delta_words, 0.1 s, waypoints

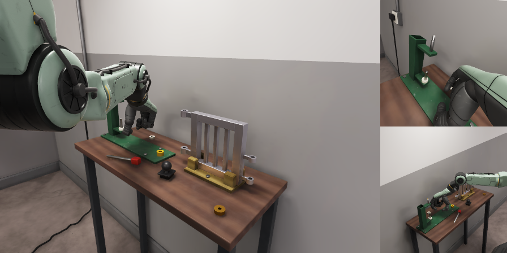R -194 275 759, -27 96 10, 33 -1 94, 20, tips 22 29 129, 23 83 130, 8 52 89, -13 49 79. Camera 1043, 0 31 95, 100 -2 0

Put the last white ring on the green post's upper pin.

R right 10 down 5 away 4 tipnear 2 ccw 11 tipright 6 open 1t500499500i501500500m500500500r500500500
